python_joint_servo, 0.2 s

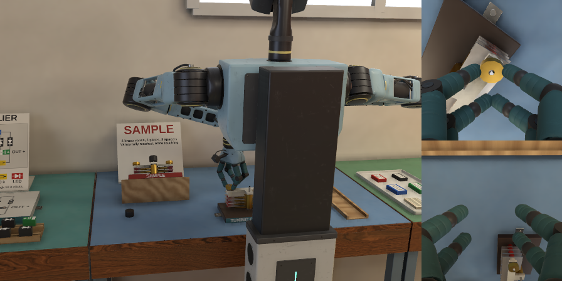R joints 61 76 -78 133 -104 78 56, 344 -241 158, 0 9 -100, -100 -1 0, 50, tips 18 -33 131, 19 33 131, -19 33 131, -19 -33 131. L joints 79 33 -110 127 -118 72 134, 299 53 99, 5 -7 -100, 83 56 0, 20, tips 19 18 130, 19 -18 131, -19 -6 126, -19 6 126. Torso joints 758. Base. Camera -1187 434 666, 95 -19 -26, -19 -98 2
right.servo_j([1.060, 1.331, -1.357, 2.318, -1.807, 1.370, 0.979])
right.gripper.move(0.050)
right.move_thumb(0.018, -0.033, 0.131)
right.move_index(0.019, 0.033, 0.131)
right.move_middle(-0.019, 0.033, 0.131)
right.move_ring(-0.019, -0.033, 0.131)
left.servo_j([1.371, 0.570, -1.923, 2.221, -2.061, 1.258, 2.344])
left.gripper.move(0.020)
left.move_thumb(0.019, 0.018, 0.130)
left.move_index(0.019, -0.018, 0.131)
left.move_middle(-0.019, -0.006, 0.126)
left.move_ring(-0.019, 0.006, 0.126)
torso.move(0.758)
base.move(0.000, 0.000, 0.000)

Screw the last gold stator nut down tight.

right.servo_j([1.060, 1.331, -1.357, 2.319, -1.808, 1.369, 0.979])
left.servo_j([1.455, 0.543, -1.997, 2.222, -1.976, 1.171, 1.732])
left.gripper.move(0.006)
left.move_thumb(0.019, 0.004, 0.125)
left.move_index(0.019, 0.004, 0.121)
left.move_middle(-0.019, 0.002, 0.122)
left.move_ring(-0.019, -0.002, 0.122)
